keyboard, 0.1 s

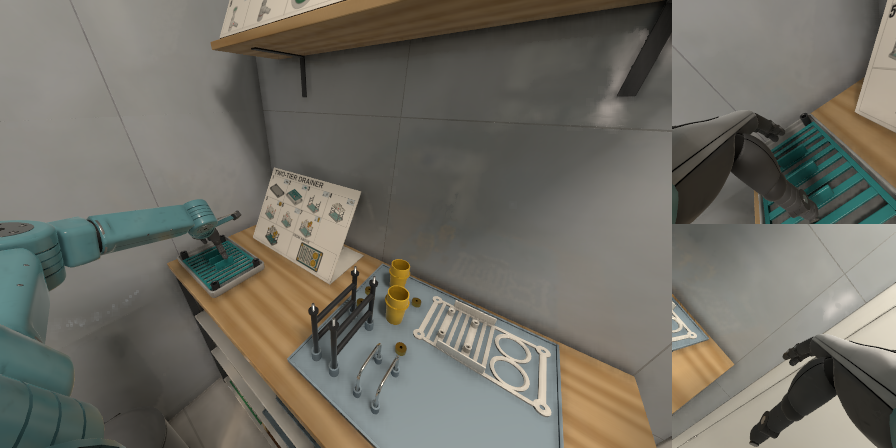R 540 275 43, 27 94 21, 51 -32 80, 96, tips 15 -12 123, 24 105 124, 6 106 125. L -399 429 608, 5 97 22, 77 11 -63, 96, tips 15 12 123, 24 -106 124, 6 -106 125. Base. Head 34 29. Camera 508, 0 49 87, 100 0 0

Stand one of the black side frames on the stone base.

L> d2 r1 s1 e1 thumb 1 -10 2 index 0 4 1 middle 0 4 0
